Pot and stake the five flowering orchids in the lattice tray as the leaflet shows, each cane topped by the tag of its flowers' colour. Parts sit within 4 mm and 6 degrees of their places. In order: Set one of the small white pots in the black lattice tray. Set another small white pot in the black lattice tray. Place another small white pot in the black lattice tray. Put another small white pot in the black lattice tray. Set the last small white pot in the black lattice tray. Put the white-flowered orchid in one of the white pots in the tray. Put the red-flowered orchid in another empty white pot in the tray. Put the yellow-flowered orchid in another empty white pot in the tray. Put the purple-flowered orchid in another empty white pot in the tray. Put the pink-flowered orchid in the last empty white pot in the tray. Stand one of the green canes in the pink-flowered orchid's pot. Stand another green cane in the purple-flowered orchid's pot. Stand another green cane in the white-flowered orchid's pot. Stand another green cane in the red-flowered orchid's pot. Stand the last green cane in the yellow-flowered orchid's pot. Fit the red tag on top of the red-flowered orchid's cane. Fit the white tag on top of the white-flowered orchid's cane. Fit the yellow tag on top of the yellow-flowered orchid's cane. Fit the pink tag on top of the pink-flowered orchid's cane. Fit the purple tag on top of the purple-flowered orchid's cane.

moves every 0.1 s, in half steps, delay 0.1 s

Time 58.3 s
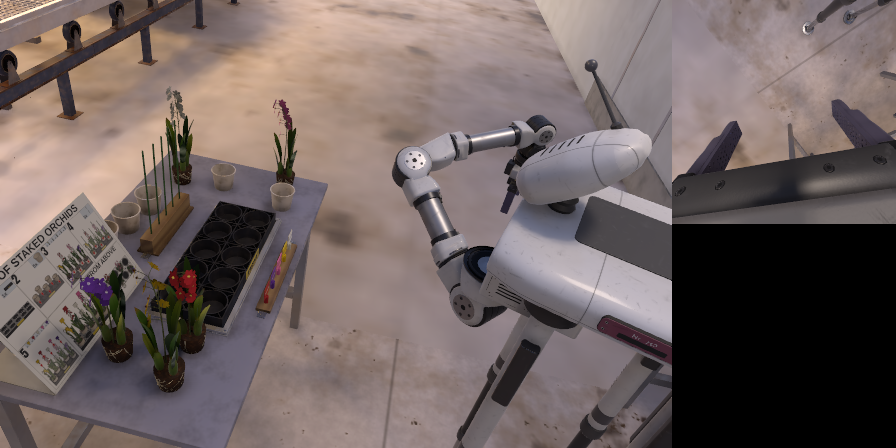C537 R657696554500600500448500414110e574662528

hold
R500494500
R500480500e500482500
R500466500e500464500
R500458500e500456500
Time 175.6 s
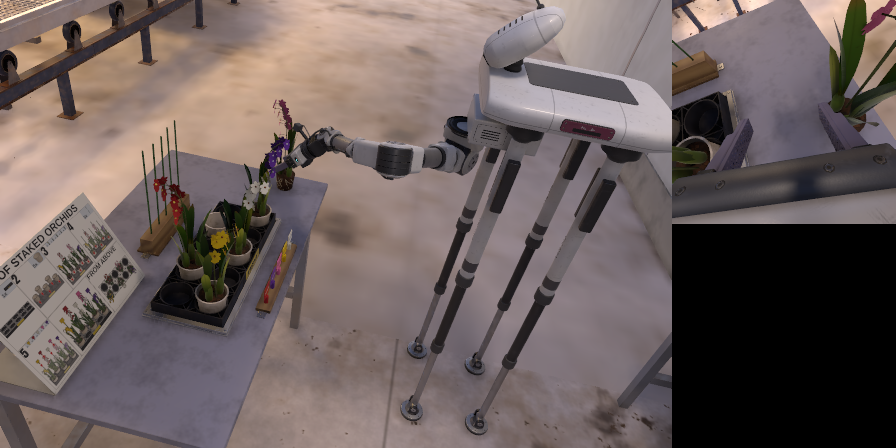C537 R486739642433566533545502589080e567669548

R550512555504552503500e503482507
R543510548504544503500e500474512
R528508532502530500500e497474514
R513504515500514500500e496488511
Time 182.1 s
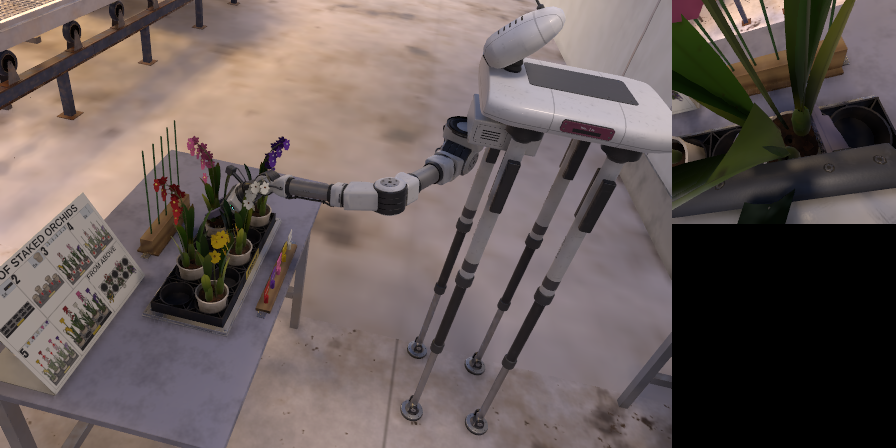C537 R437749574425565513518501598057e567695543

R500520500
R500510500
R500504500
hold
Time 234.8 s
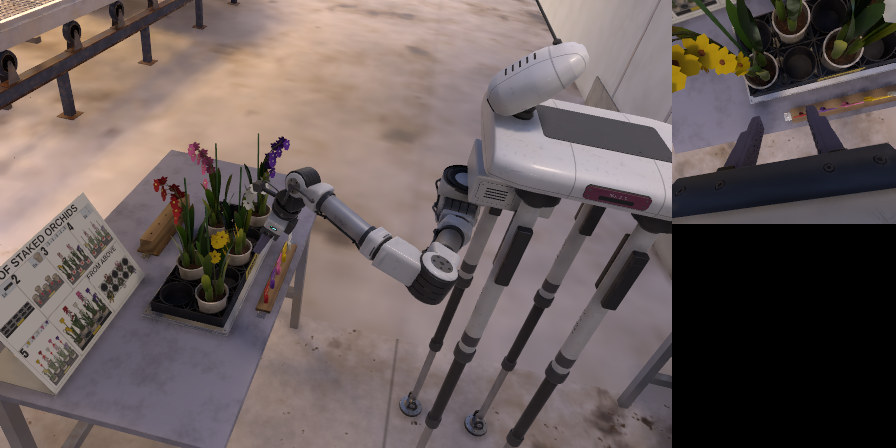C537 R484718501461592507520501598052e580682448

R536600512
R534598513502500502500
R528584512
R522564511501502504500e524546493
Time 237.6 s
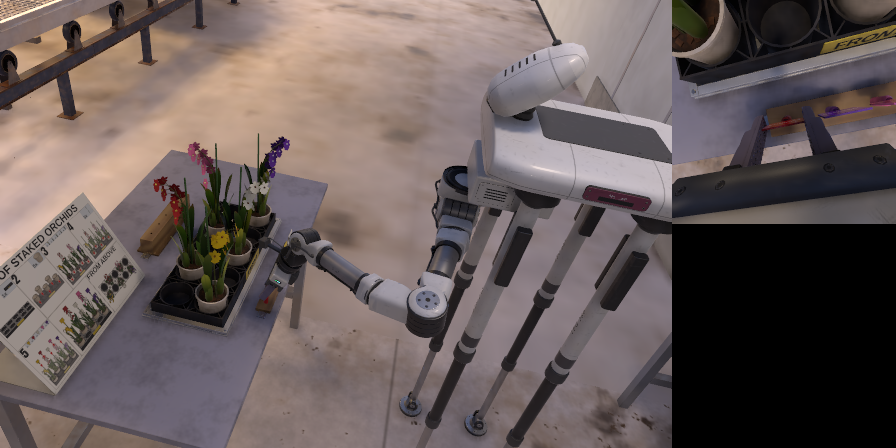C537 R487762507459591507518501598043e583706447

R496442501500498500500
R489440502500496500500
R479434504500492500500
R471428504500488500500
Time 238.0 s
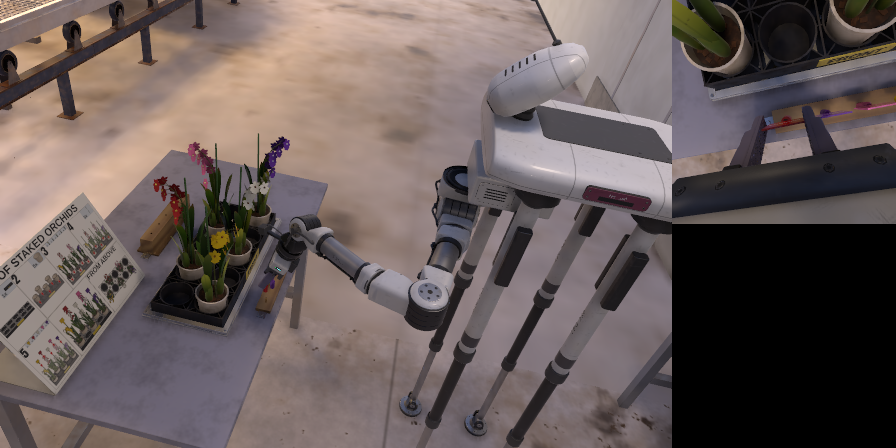C537 R486751507458591506516501599043e581701447

R462416508500486500500
R455408511500486500500
R450404514
R448402516
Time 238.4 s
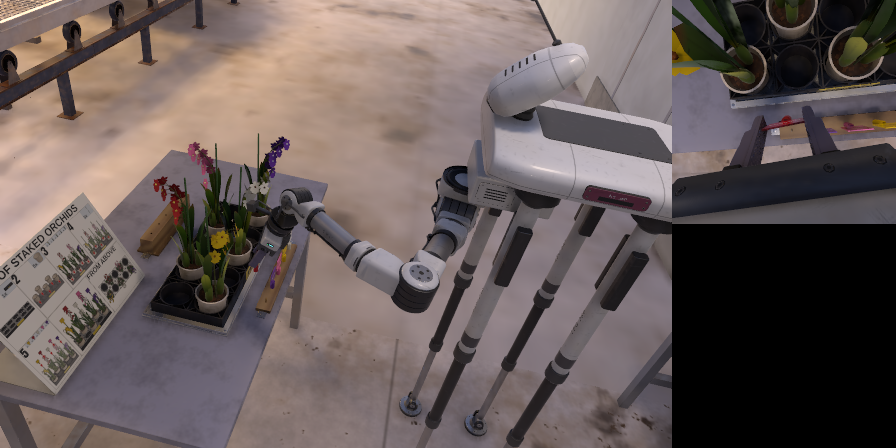C537 R477733509458591502507501600043e573691450

R447402520500506502500
R448404522500510502500
R448406524500514500500
R448406524500516500500
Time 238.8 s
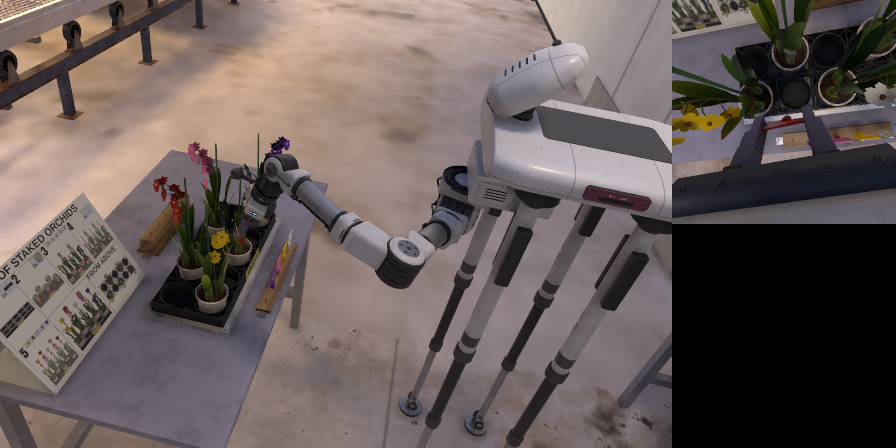C537 R465710514459591505513501599043e561678459

R446406524500516502500
R445406521500514502500
R443406521
R441408520500504500500
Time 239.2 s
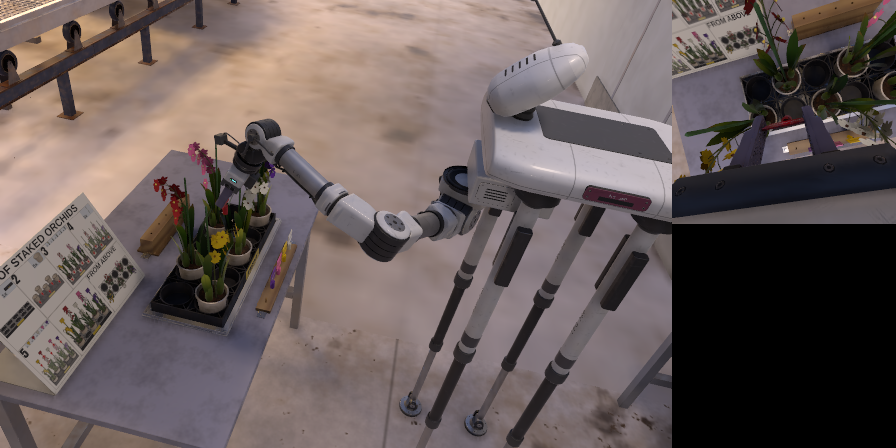C537 R454690519459591509523500597043e551669471

R439410520500500500500
R438414516500496502500
R444426513500492502500
R457442510498492502500
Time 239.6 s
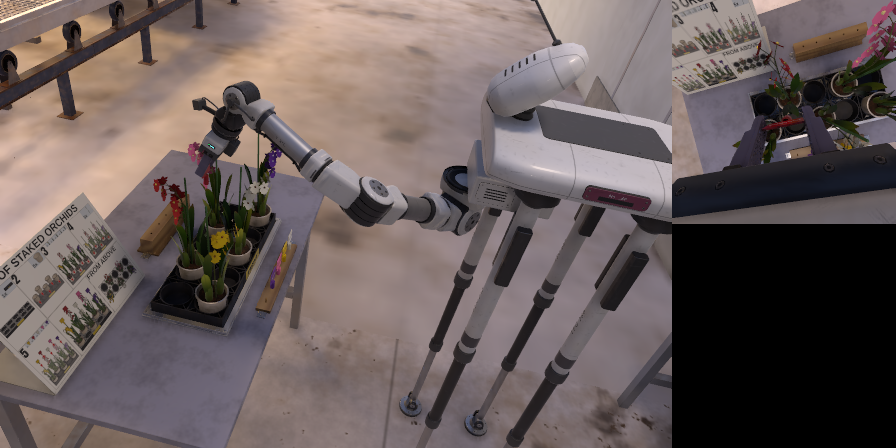C537 R443674522460591510522499598043e543661484

R474468505498494502500
hold
hold
hold
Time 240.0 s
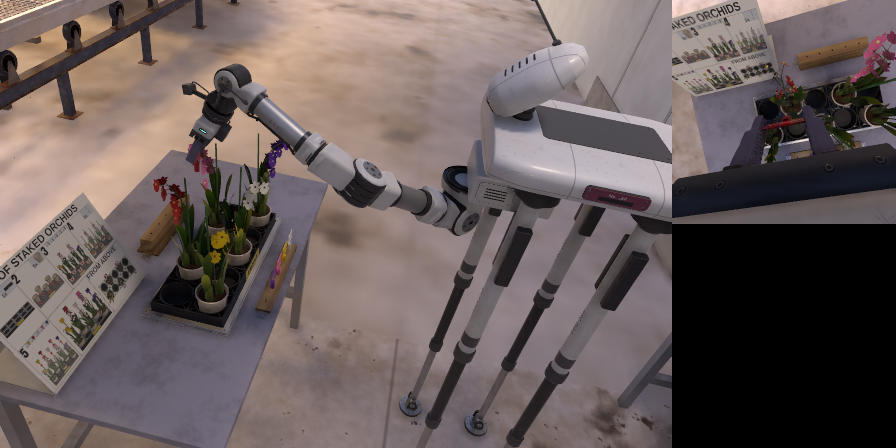C537 R439668523459591508519500598043e539656495

hold
R500500500
R498500500
hold
hold
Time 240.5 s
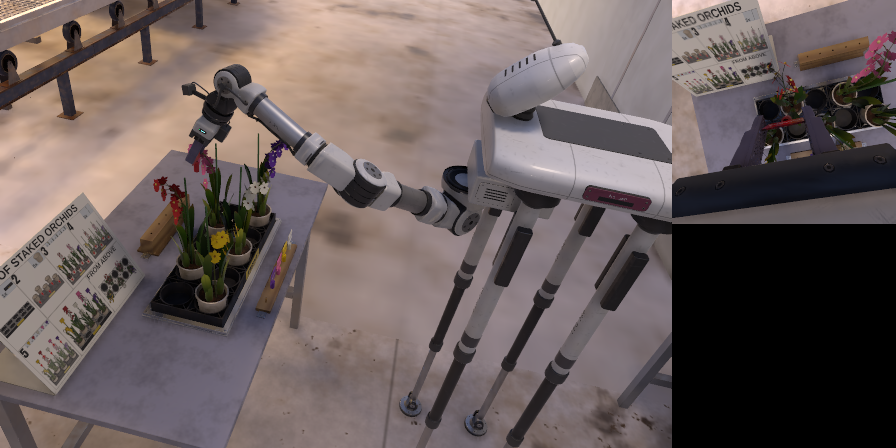C537 R438668523459591507519500598043e539656495

hold
R481512502
R462526504
R458536506502500502500
R469534504
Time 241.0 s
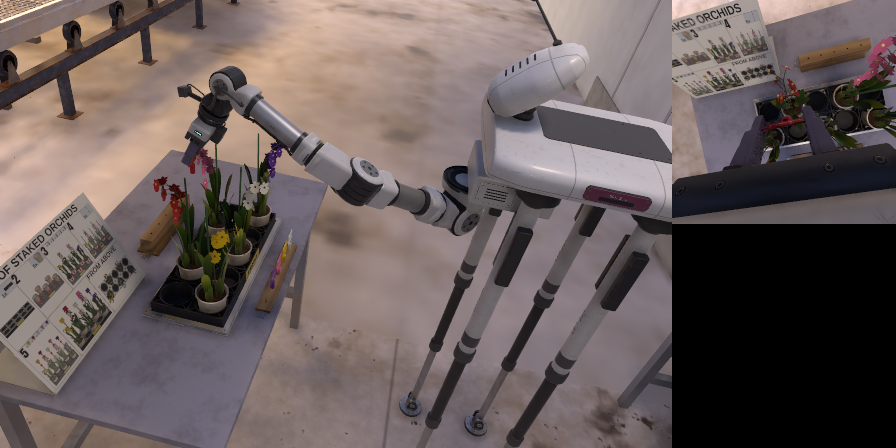C537 R434672524459591508519500598043e536659500

R484530499
R498524500
R514516501
R526510501
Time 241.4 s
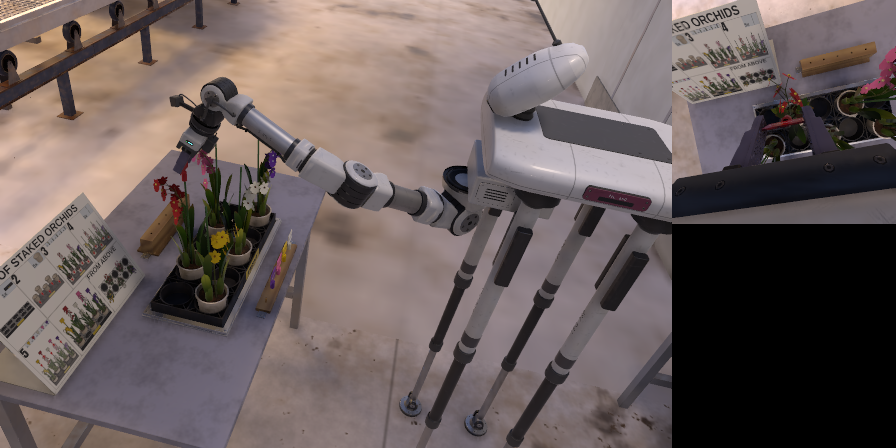C537 R431678524458590508519500598043e536661497

R522504502
R510504502
R496506501
R487508501
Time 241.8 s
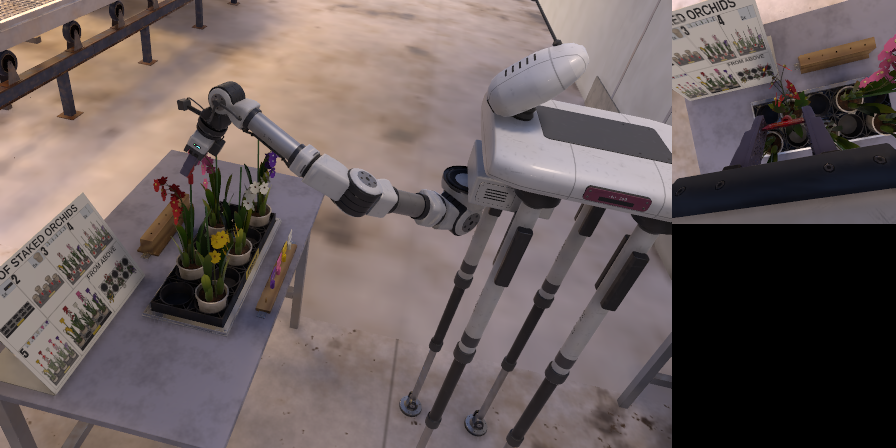C537 R434679524458590508519500598043e537662493

R484506501
R484504501
R489504502
R496504501
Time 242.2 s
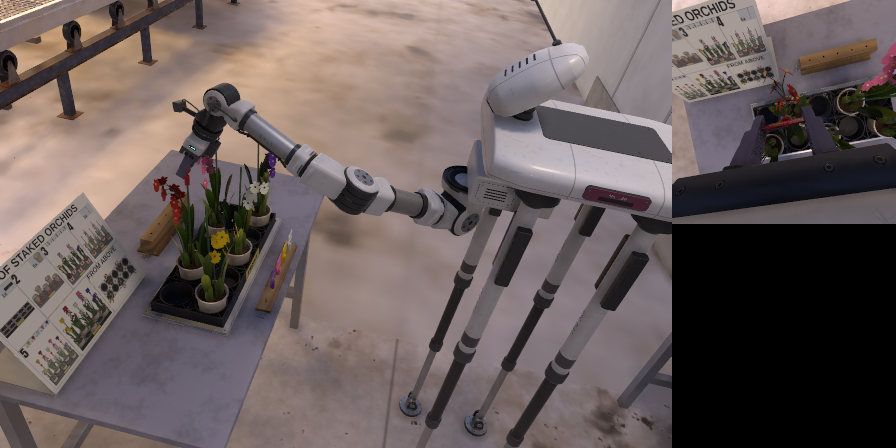C537 R431680524458590508519500598043e536662496

R498502500
hold
hold
hold
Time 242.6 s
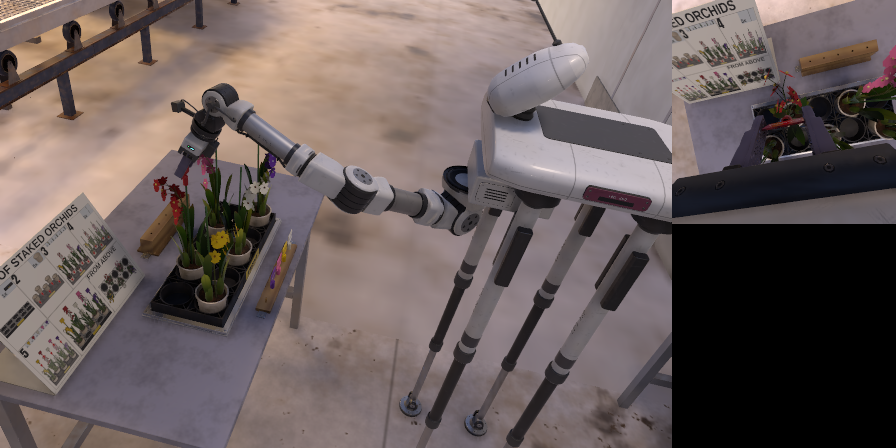C537 R431681524458590508519500598043e536663497

R500502500500500500516
hold
hold
hold
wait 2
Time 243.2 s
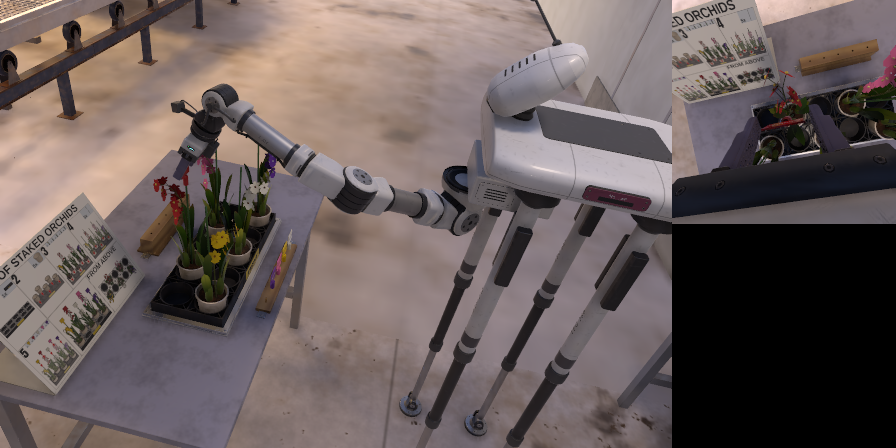C537 R431681524458590508519500598059e536663497

R504486499
R513462499
R525446497
R538450496500502502500
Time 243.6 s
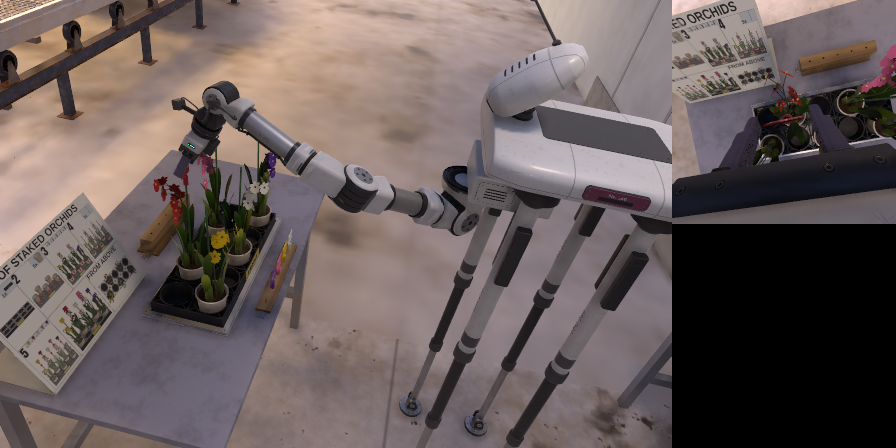C537 R432676524458590508519500598059e537659497

R550474494501504506500
R566510495502506509500
R580540496502506509492e558536389
R588556500504508509500
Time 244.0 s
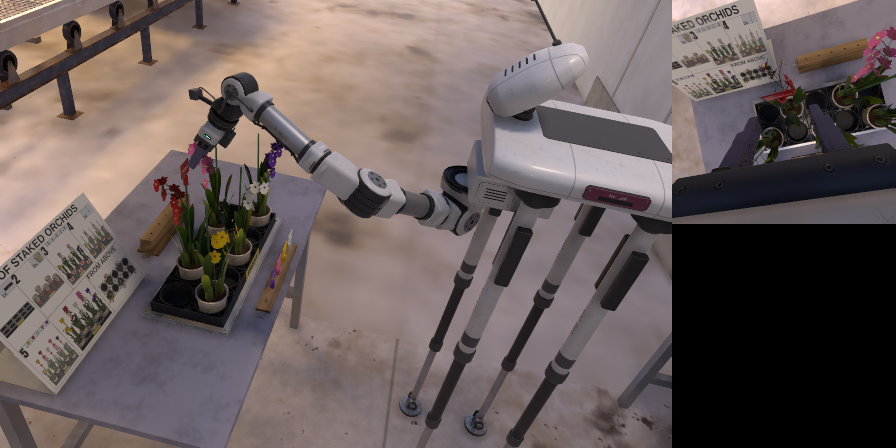C537 R444673523454588510521501598059e547661479

R589562502504508509500
R587568502503506505500
R584572501500506500500
R582578500499504494500
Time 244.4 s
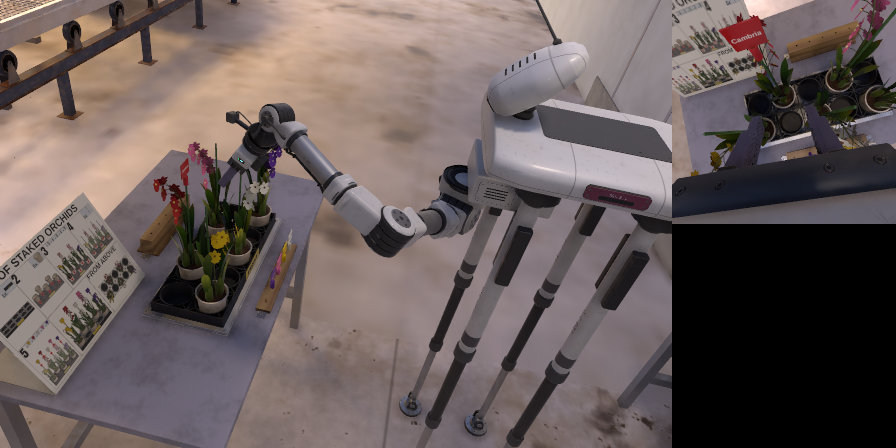C537 R460684523449585513525501597051e557668465

R578582510500502492500
R571584523500500492500
R564584538500500492500
R557580551499498494500
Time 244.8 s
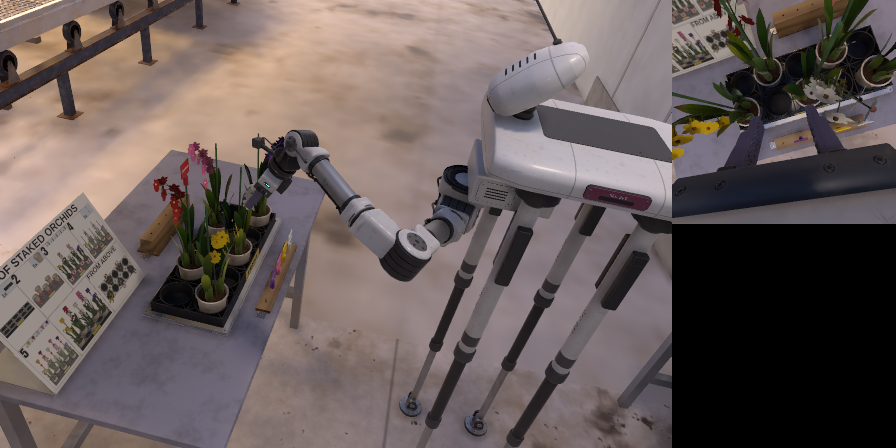C537 R478703526452587512527501596051e566677456

R553578558499498494500
R553576562499496494500
R550574563499496496500
R547574567499496496500e463524523
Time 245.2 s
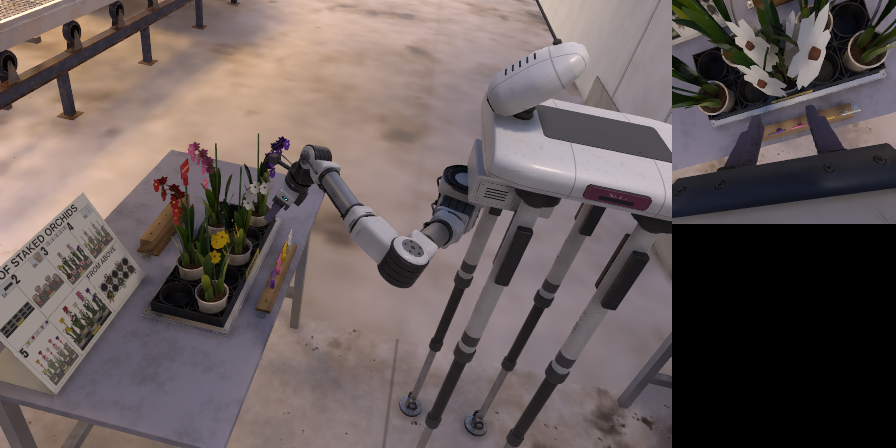C537 R487717537455589511525501597051e564679457

R545572570499496496500e456526528
R545572570499496496500e452520535
R543570570498496498500
R543570570500496498500
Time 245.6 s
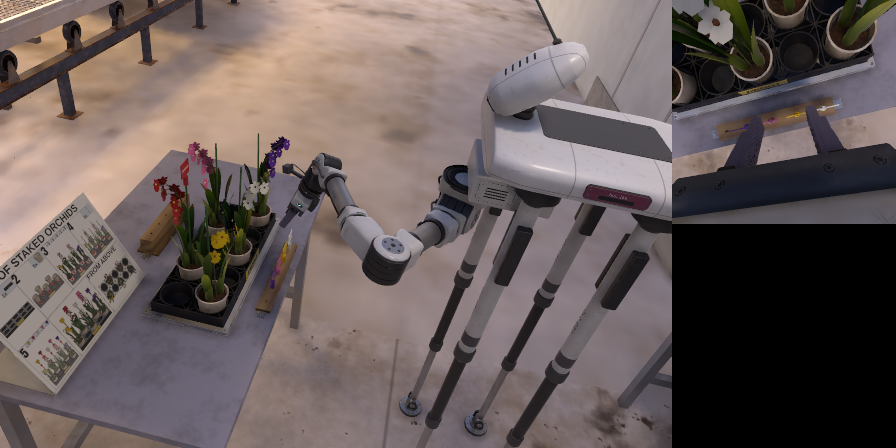C537 R497732551457590509522501598051e555684462

R538564565500496498500
R533554556500496498500
R523536537500498498500
R511516517
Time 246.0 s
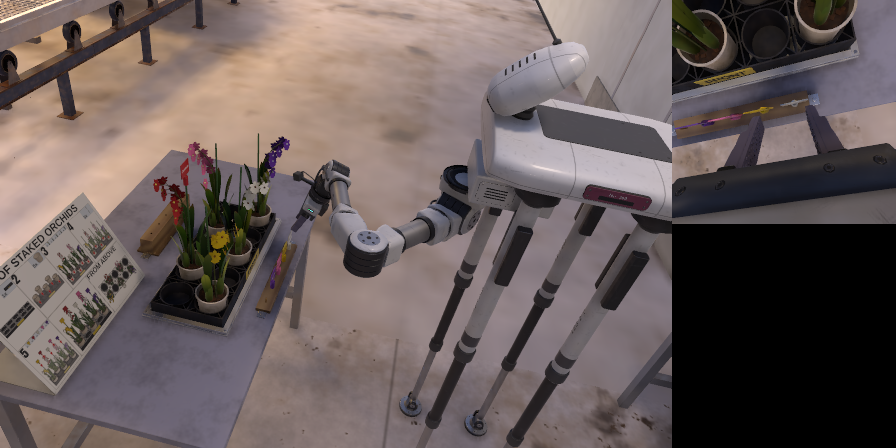C537 R505747566457590507518501598051e544689473

hold
hold
R489522502
R479544504
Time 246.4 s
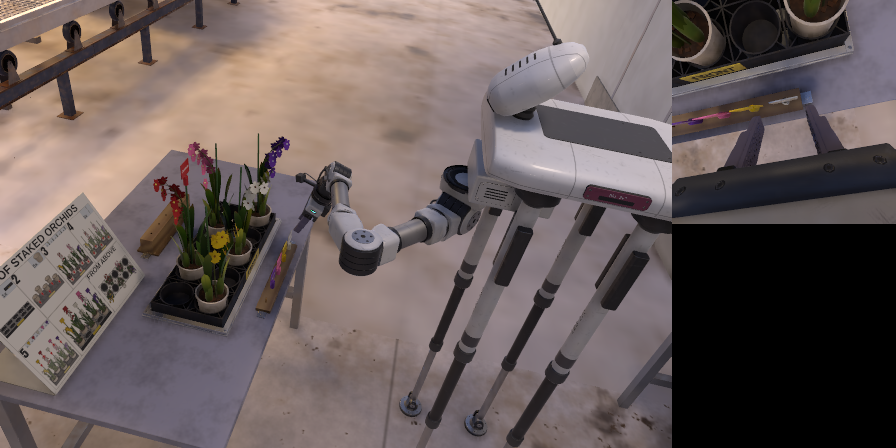C537 R505748567458590507518501598051e543690474

R473558505
R473556505
R479546504
R485534503500500500493
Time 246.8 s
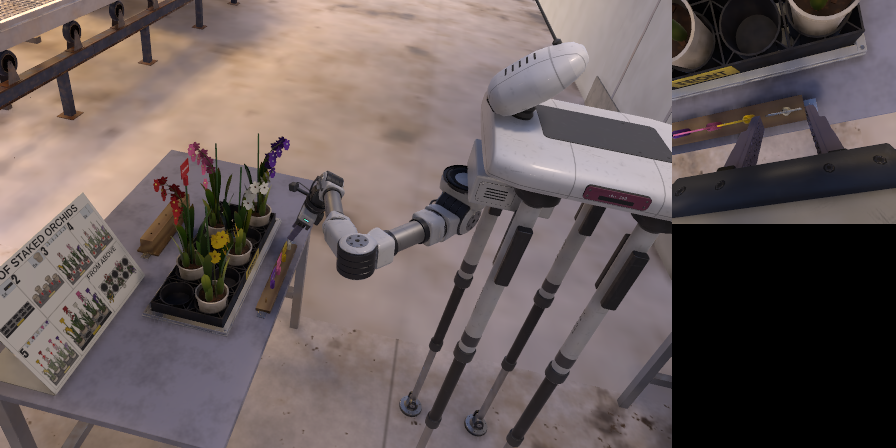C537 R500760568458590507518501598051e542697476

R491520502
R496510501
hold
hold
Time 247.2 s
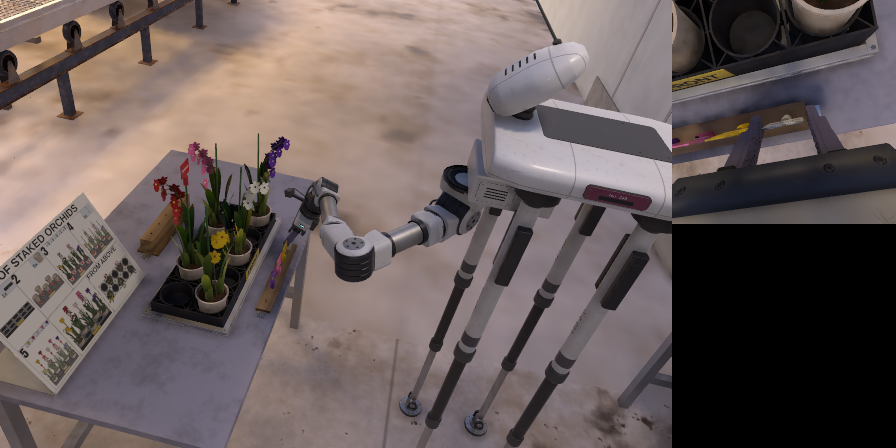C537 R498764569458590507518501598048e541698477

R500498500500500500493
hold
R500500500500500500493
R500500500500500500504
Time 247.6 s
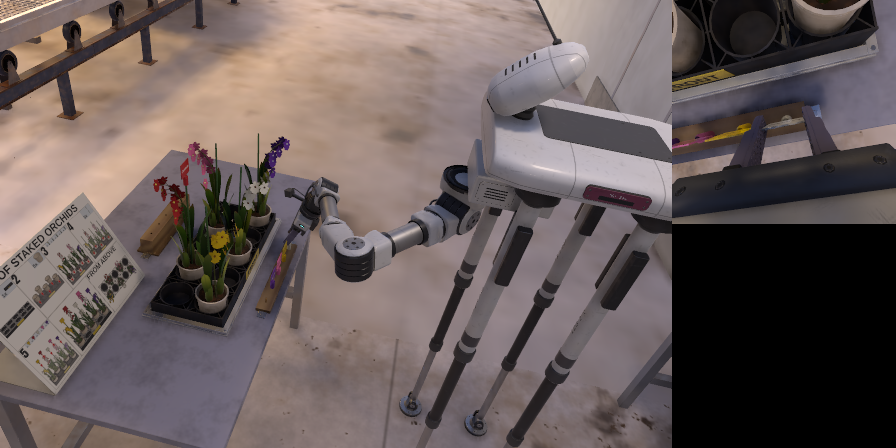C537 R498763569458590507518501598043e541698477

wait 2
R500478500
R500454500
R498442500
R493440496
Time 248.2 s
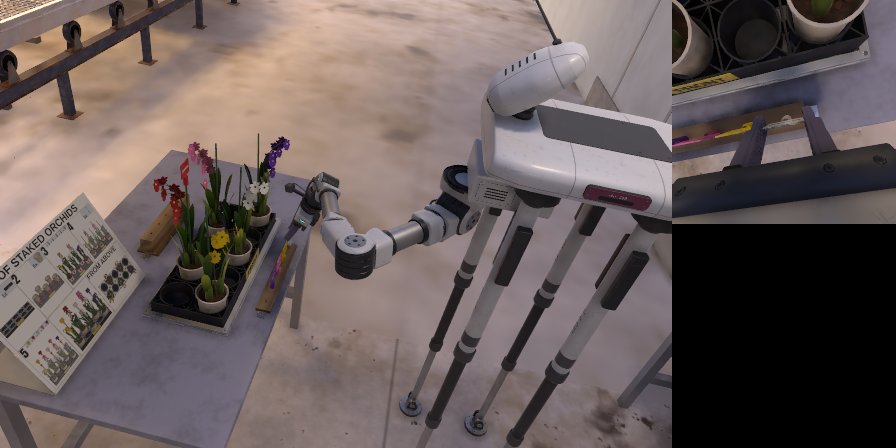C537 R498756569458590507518501598043e541694476

R488436498500502500500
R484428497
R480414496500504500500
R477400493
